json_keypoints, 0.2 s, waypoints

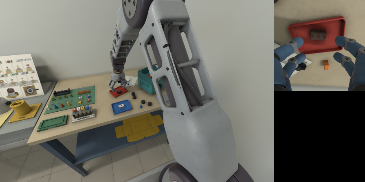R 942 97 54, 22 7 -97, -25 97 2, 59, tips 18 -38 147, 18 37 147, -18 37 146, -18 -37 146. Base. Head -19 39. Camera 321 162 502, 74 -26 -63, -33 -94 0
{"arm": {"points": [915.3, 88.6, 170.2, 951.6, 59.2, 52.9, 932.2, 135.5, 54.2], "thumb": [18.3, -37.5, 146.6], "index": [18.4, 37.3, 146.6], "middle": [-18.4, 37.0, 146.2], "ring": [-18.4, -37.2, 146.4]}, "base": [0.0, 0.0, 0.000], "head": [-0.334, 0.677]}

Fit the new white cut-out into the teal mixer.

{"arm": {"points": [874.4, 90.6, 170.3, 912.6, 60.4, 53.5, 892.7, 138.2, 54.5], "thumb": [18.3, -38.3, 146.6], "index": [18.4, 37.5, 146.7], "middle": [-18.4, 37.3, 146.1], "ring": [-18.4, -37.5, 146.3]}}
